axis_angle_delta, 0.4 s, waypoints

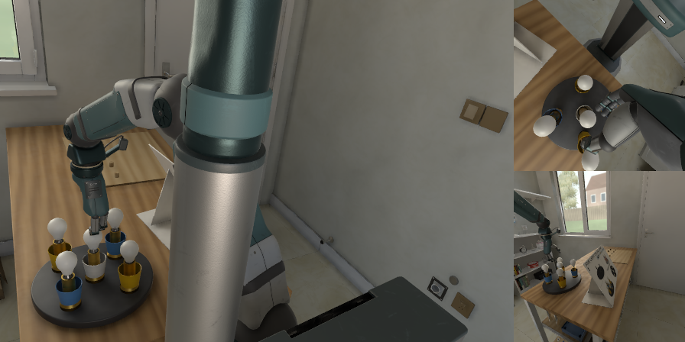R 595 108 237, 60 -3 -80, -80 4 -61, 57, tips 15 11 125, 21 82 125, 4 83 125. Base. Camera -235 280 796, 71 -55 -44, -55 -82 14

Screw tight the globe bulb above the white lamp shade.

position: 0.1 0.2 -0.6; rotation: 0.00 0.00 1.00 6.0; gripper: 5.8; thumb: 0.0 0.0 0.0; index: 0.0 0.0 0.0; middle: 0.0 0.1 0.0
